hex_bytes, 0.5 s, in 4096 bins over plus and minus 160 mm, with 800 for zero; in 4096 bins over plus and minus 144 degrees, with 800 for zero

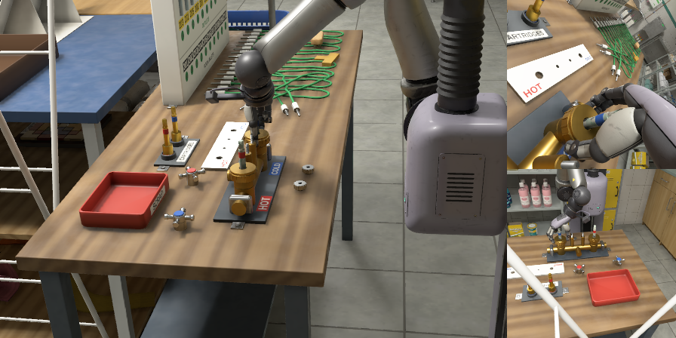R -28 611 1392, 0 100 0, 9 0 100, 47, tips 14 9 104, 20 69 105, 5 69 105, -8 34 48. Base. Camera 1495, -3 44 90, 100 6 0

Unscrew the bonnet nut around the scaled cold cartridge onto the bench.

7F580080B7FF7FF6329A88008008008008008008008008007F380A7F6800800800
